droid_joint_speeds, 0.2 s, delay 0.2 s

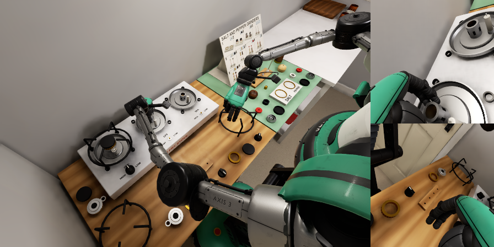R joints 81 57 -103 111 113 -52 -66, 347 -115 184, -1 -1 -100, -26 97 0, 40, tips 15 19 125, 24 74 126, 7 75 126, -10 41 66, -21 39 59. L joints 53 18 -48 48 63 -51 -28, 636 127 121, 0 -2 -100, -77 64 -1, 23, tips 16 -27 124, 24 -65 125, 6 -66 125, -10 -42 56, -22 -42 51. Torso joints 414. Base. Camera 157 390 790, 40 -43 -81, -70 -71 2

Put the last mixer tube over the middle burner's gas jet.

[0.00, 0.00, 0.00, -0.01, 0.00, 0.00, -0.01, 0.58, 0.000, 0.000, 0.000, 0.000, 0.000, 0.000, 0.000, 0.000, 0.000, 0.000, 0.000, 0.000, 0.000, 0.000, 0.000, 0.00, -0.07, 0.01, -0.14, 0.02, 0.06, -0.09, 0.91, 0.000, 0.000, 0.000, 0.000, 0.000, 0.000, 0.000, 0.000, 0.000, 0.000, 0.000, 0.000, 0.000, 0.000, 0.000, 0.000, 0.000, 0.000, 0.00]
